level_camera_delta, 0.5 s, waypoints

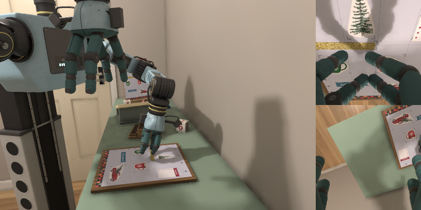R -111 44 371, 0 100 0, 24 0 97, 112, tips 19 -66 131, 19 66 131, -19 66 131, -19 -66 131. L -45 317 599, -25 97 -5, 12 -2 -99, 22, tips 18 3 129, 19 -35 131, -19 -7 131, -19 7 130. Base. Camera 367, -1 26 97, 100 3 0

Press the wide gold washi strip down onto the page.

R500500499500500500500 L499493500495500500501t500500500i500501500m500502500r500498500 B500500500
